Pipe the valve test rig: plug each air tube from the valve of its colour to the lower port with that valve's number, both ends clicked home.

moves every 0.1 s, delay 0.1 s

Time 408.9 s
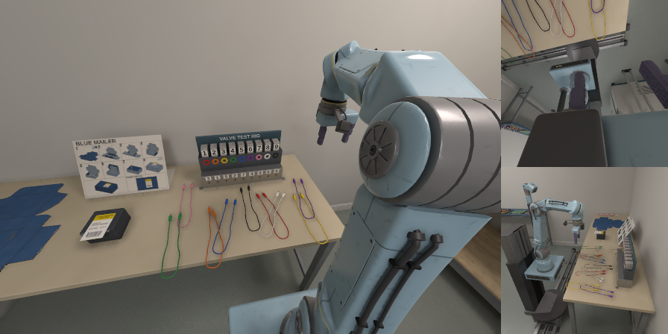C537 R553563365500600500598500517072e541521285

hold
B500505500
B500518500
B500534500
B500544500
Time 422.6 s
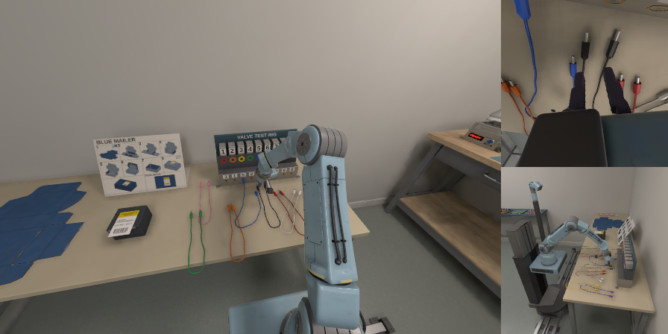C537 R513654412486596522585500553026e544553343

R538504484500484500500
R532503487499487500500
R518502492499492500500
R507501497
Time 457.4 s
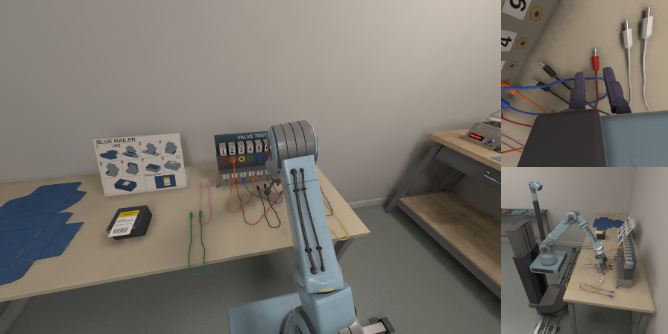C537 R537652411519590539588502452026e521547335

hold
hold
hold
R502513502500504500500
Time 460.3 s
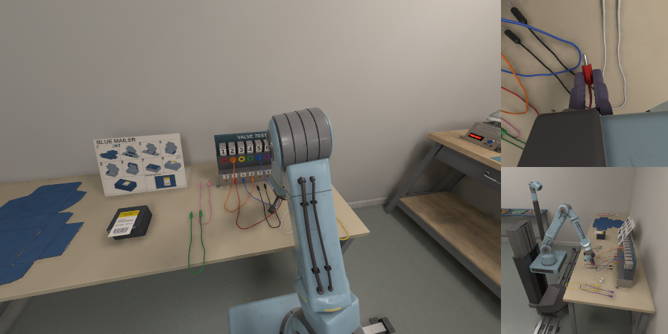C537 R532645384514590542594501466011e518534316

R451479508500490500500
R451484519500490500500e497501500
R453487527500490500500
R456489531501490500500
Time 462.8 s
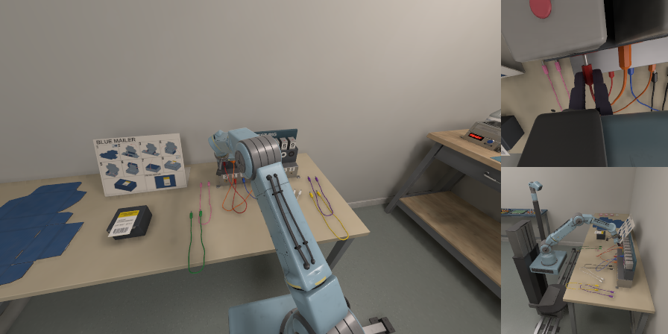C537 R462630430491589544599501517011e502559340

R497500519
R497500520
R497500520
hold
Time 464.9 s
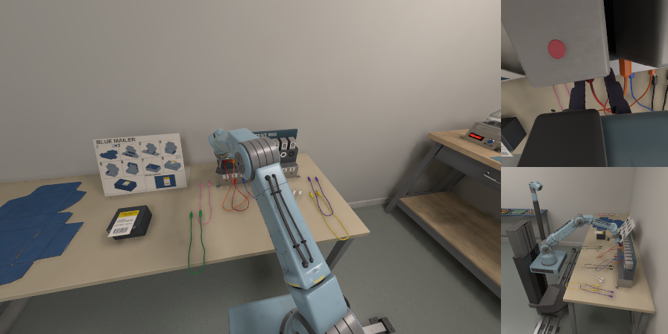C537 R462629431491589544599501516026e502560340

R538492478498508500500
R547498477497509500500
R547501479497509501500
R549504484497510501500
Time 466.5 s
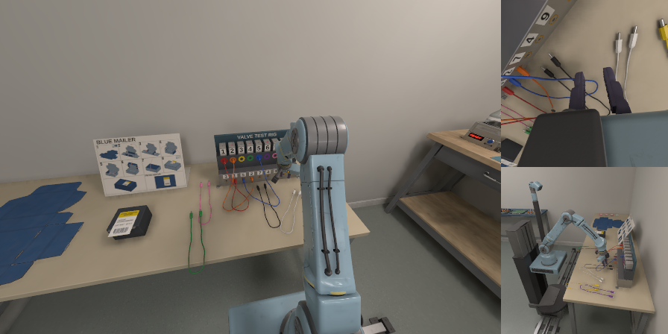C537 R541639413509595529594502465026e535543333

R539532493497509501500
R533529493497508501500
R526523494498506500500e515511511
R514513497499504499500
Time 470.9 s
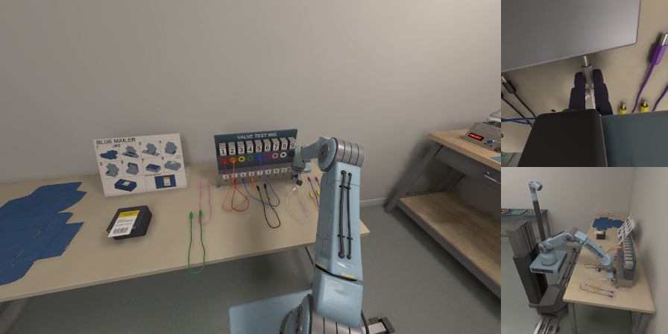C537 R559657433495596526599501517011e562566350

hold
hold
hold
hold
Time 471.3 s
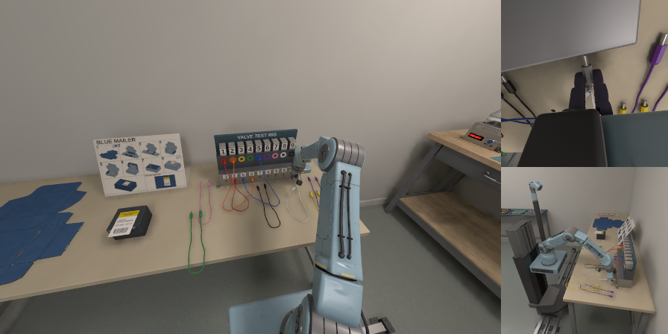C537 R559657432495596526599501517011e562566350

hold
hold
hold
hold
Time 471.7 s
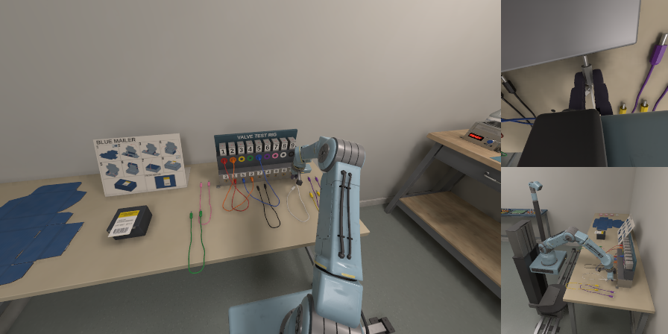C537 R559657432495596526599501517011e562566350

hold
hold
hold
hold
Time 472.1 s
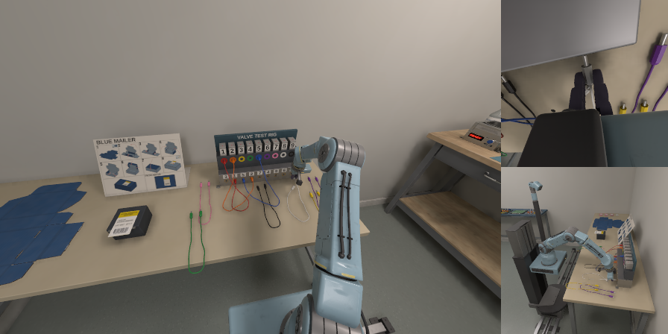C537 R559657432495596526599501517011e562566350

hold
hold
hold
hold
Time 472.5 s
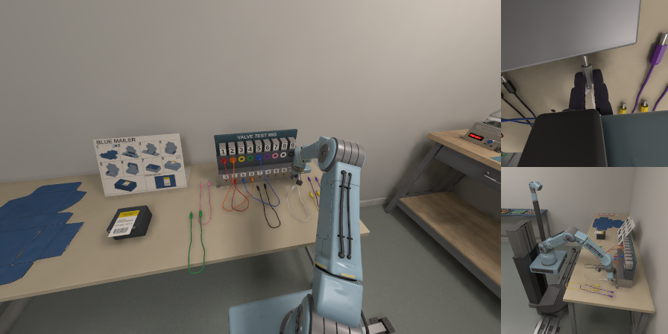C537 R559657432495596526599501517011e562566350

hold
R500500503
R500500506
R499500507
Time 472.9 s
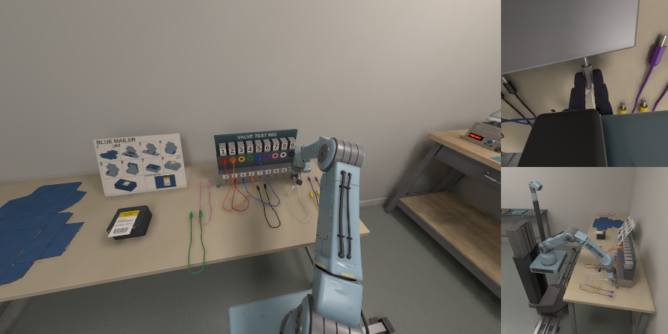C537 R559657433495596526599501517011e562566351

R499500508
R498500511
R498500515
R497500518
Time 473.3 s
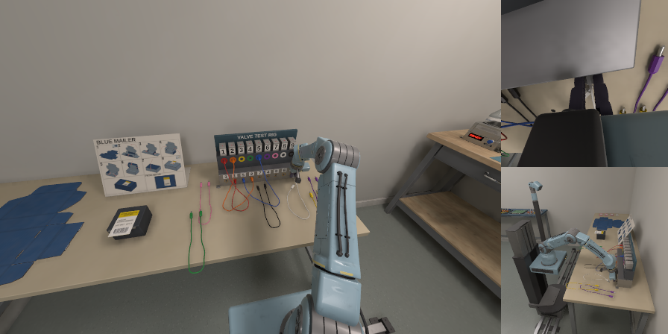C537 R558657437495597525599501517011e561569353

R497500521502500499500
R497500518
R498500516
R499500508
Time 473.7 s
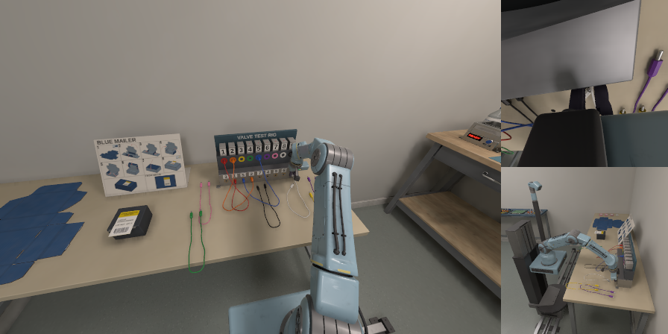C537 R557657440495597522599501516011e559573356

R501500500
R501500498
hold
R500499498
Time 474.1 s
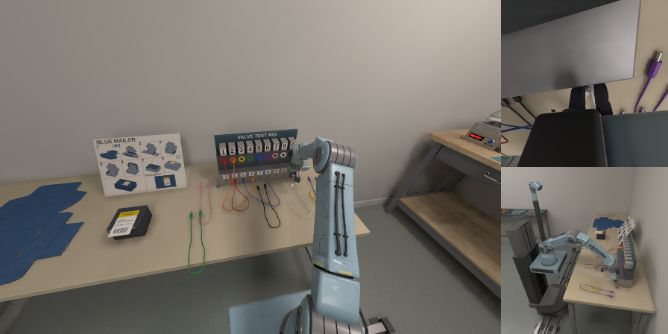C537 R558657438495596526599500517011e560570353

hold
hold
hold
hold
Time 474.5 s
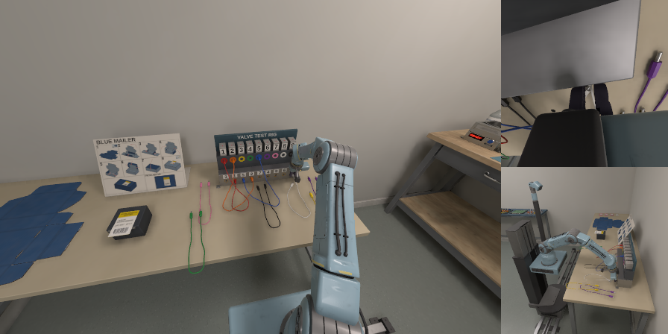C537 R558657438495596526599500517011e560570353

hold
hold
hold
hold
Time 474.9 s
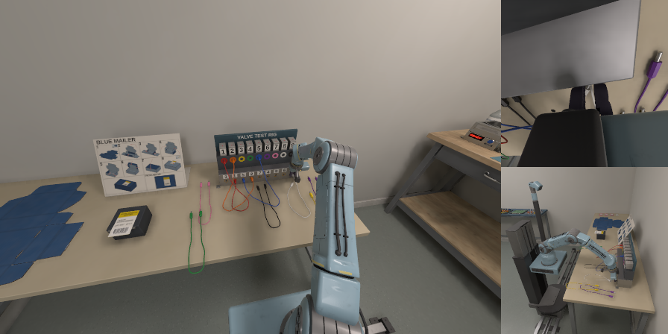C537 R558657438495596527599500517011e560570353

R500499498500500500514
hold
hold
R501500499
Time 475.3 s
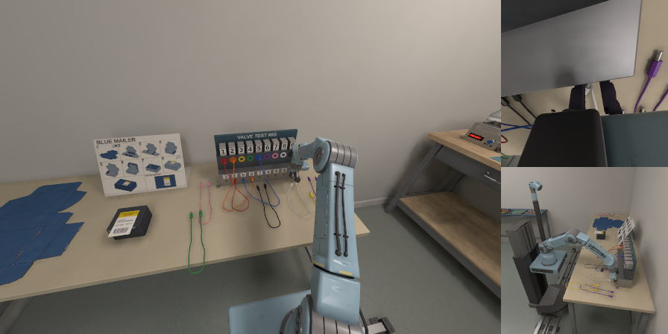C537 R558657438495596527599500517025e560570354

R500497498
R500488493
R499482489500502500500
R498487489502508500500
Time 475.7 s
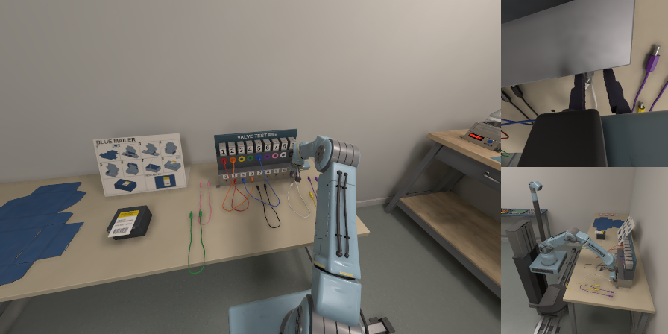C537 R558654436496596527599500517026e560568352

R497496491504513500500
R497501491505515500500
R497502491505516499500
R496504491505516499500
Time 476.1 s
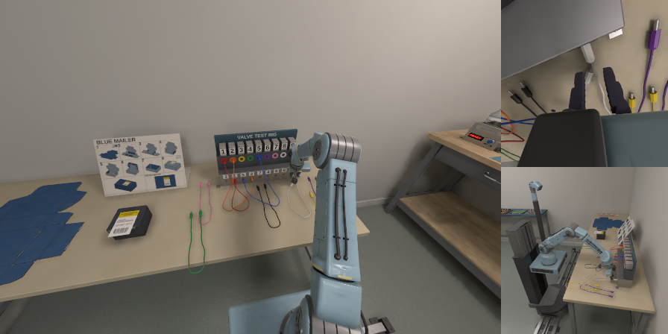C537 R557652432501595532600500497026e556561348

R496504491505516499500
R498504491505515499500
R497504491505515499500
R497504491504516500500
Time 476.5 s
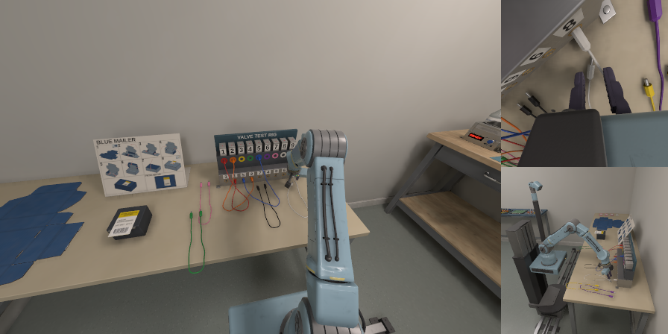C537 R555654428511592538597500474026e545556346

R497503492504514500500
hold
R500500499501502499500
hold
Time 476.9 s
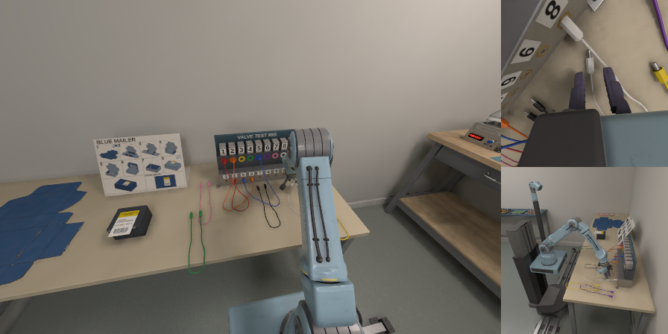C537 R555655425517590540591501459026e536555345

hold
R496502495499506500492
R493505491500512500500
R493512493500509500500
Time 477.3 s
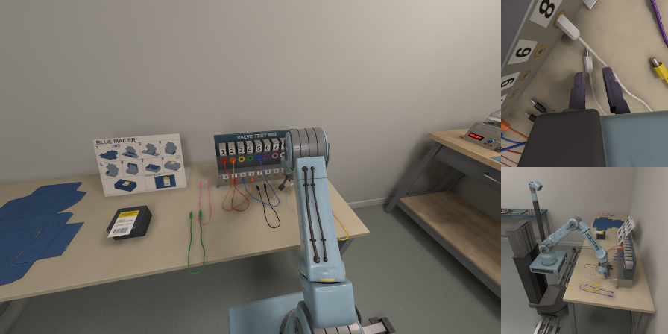C537 R553656424520590539588501453021e533555345

R499519498
R501520500
R500516501
R504508507
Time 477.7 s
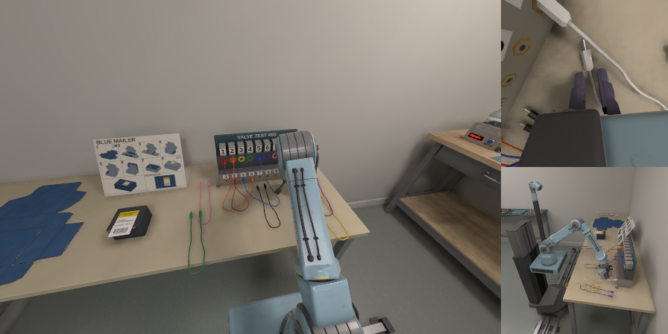C537 R553663422522590538586501448018e528559348

R508503513
R507502510
R503503504
hold
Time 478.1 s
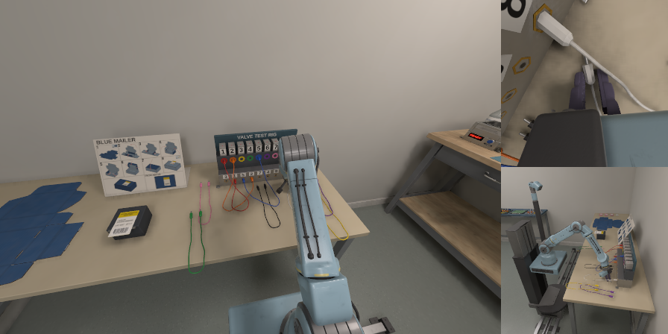C537 R555665426522590538586501448018e530562351

hold
R500501500500500500491
R500501500500500500491
R500501500500500500491
R500501500500500500487
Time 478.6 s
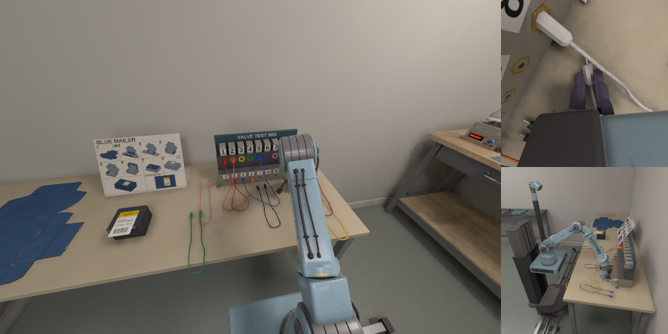C537 R555665426522590538586501448012e530563351

hold
hold
R499499499
R495491492
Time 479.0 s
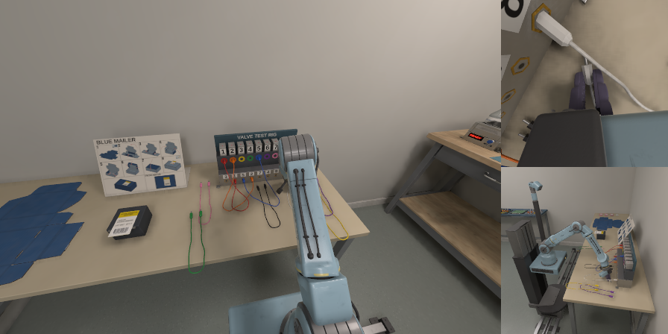C537 R555665426522590538586501448011e530563351

R492480487500499500500
R492472491500493500500
R495471500500486500500
R497473506500483500500
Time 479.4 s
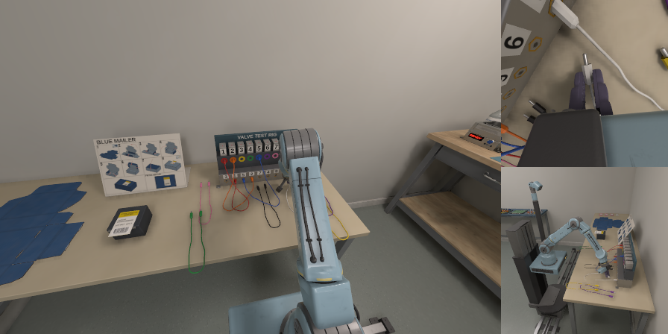C537 R552656423519590539589501455011e530556346

R496475509501482500500
R494472513501481500500
R494469516501481501500
R493469517500481501500e532497494
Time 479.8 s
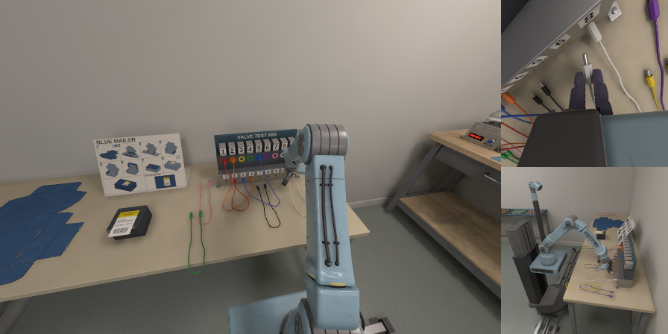C537 R550644427508589544598501481011e541550341

R493470517500481500500e529500496
R493473516501481500500
R493478517501483500500
R494489521500488500500
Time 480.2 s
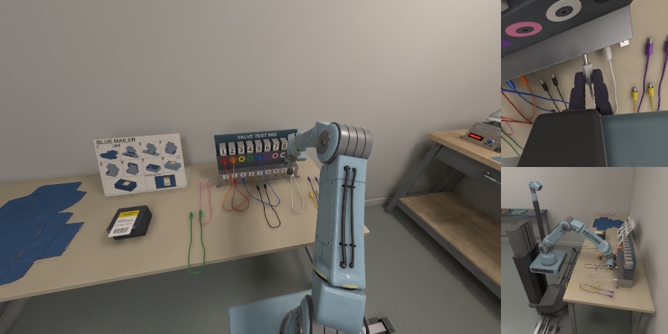C537 R547632434495589545600500509011e553550339

R494498522
R496502515
hold
R501500500
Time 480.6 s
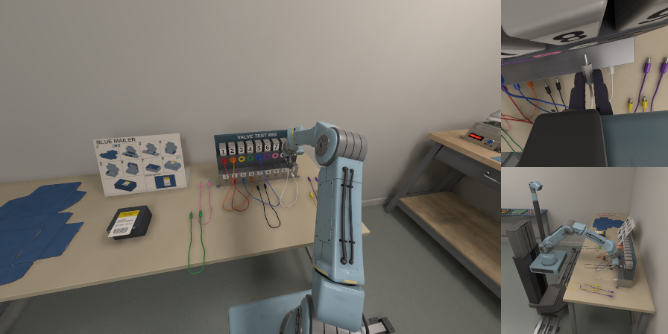C537 R545630442492589544599500517011e555555344

hold
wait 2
R499500503
R499500506
R499501507
